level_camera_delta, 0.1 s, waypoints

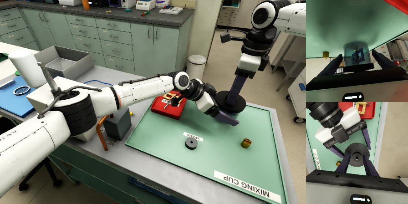R 284 350 407, 0 100 0, 51 0 86, 50. L 286 420 408, 82 57 8, -9 0 100, 120. Camera 464, 0 68 73, 100 0 0

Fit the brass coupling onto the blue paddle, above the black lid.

R500485500500500500500 L480480500500500500500
